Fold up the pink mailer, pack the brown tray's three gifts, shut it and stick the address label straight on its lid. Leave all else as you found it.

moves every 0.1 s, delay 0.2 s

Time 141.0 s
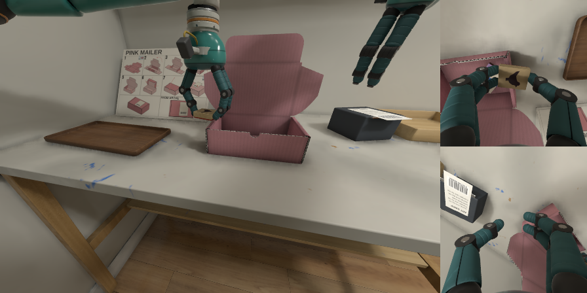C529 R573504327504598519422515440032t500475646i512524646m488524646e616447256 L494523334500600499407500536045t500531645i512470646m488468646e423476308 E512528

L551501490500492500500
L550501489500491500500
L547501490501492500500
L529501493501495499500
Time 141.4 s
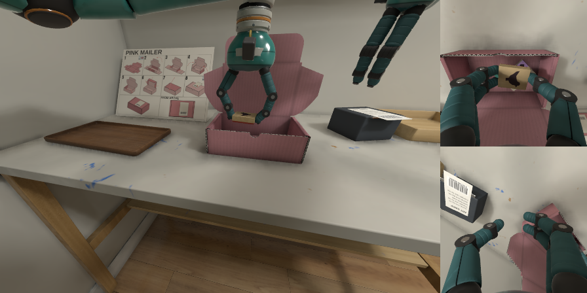C529 R573504327504598519422515440032t500475646i512524646m488524646e616447256 L517524330499600499403500525045t500531645i512470646m488468646e443477310 E512528

L510500498
hold
hold
hold
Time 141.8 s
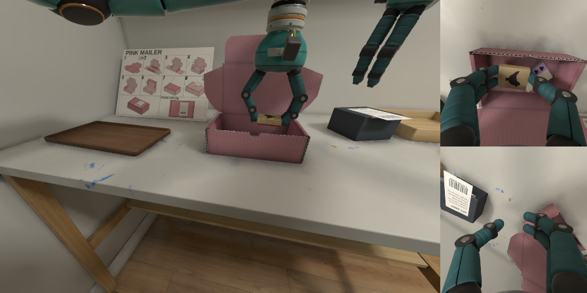C529 R573504327504598519422515440032t500475646i512524646m488524646e616447256 L527524327500600500402500518045t500531645i512470646m488468646e455476309 E512528

hold
L500514500
L500528500
L499532499
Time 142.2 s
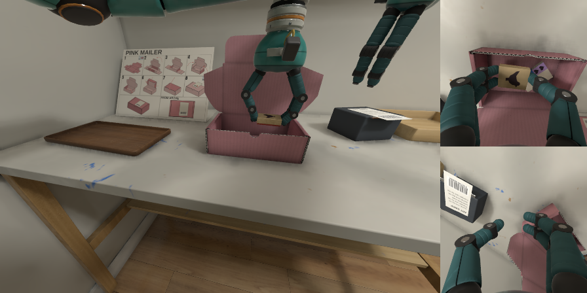C529 R573504327504598519422515440032t500475646i512524646m488524646e616447256 L527525327500600500402500518045t500531645i512470646m488468646e455476309 E512528

L500528500
L500525500
L500521500
L500515500
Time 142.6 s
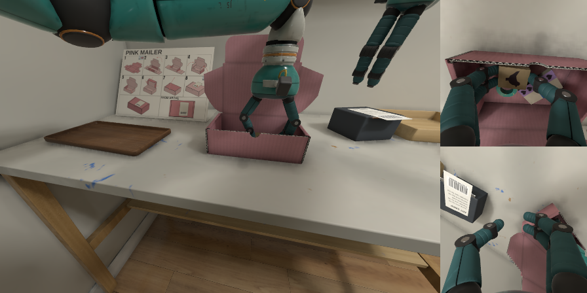C529 R573504327504598519422515440032t500475646i512524646m488524646e616447256 L527536327500600500402500518045t500531645i512470646m488468646e455482308 E512528

L500510500500500501500t500490498i500508498m500508499
L500505500t500497500i500503500m500503500
Lt500501500i500499500m500499500
Lt500502500i500497500m500497500
